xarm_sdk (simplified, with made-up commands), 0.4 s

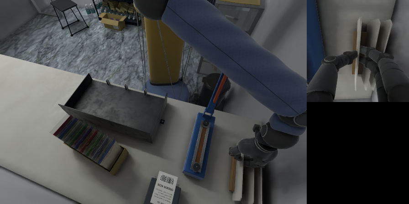R 889 252 80, 2 6 -100, 35 94 6, 0, tips 0 -10 176, 15 10 177, -15 10 177. Base. Camera 1030 -84 756, -54 -3 -84, 2 100 -5
arm.set_servo_cartesian([889.5, 251.7, 80.0, 176.5, -0.1, 159.7])
arm.set_gripper_position(0)
arm.move_thumb(0.0, -10.4, 175.6)
arm.move_index(15.2, 10.3, 177.3)
arm.move_middle(-15.2, 10.2, 177.3)
base.move(0.0, 0.0, 0.0)

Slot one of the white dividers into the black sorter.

arm.set_servo_cartesian([889.7, 250.9, 82.7, 176.5, -0.1, 159.7])
arm.move_thumb(0.0, 7.8, 165.9)
arm.move_index(15.2, -4.3, 170.9)
arm.move_middle(-15.2, -4.4, 170.9)
base.move(-0.1, 0.1, 0.0)
